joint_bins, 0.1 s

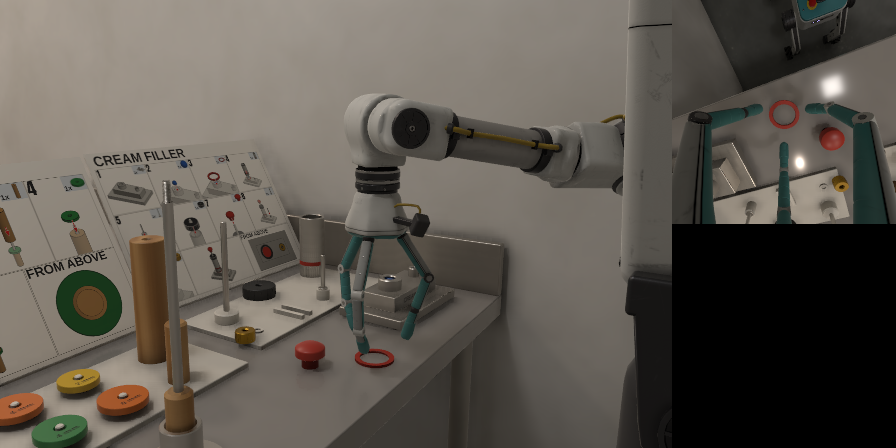R joints 19 56 -37 130 57 -100 11, 409 -289 40, 0 0 -100, 74 67 0, 74, tips 0 -43 199, 38 22 199, -37 22 199. Torso joints 459. Base. Camera 1 391 371, 56 -80 -22, -82 -57 0

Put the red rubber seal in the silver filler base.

127 127 127 126 126 130 127 108 128 128 128 128 128 128 128 128 128 128 128 128 128
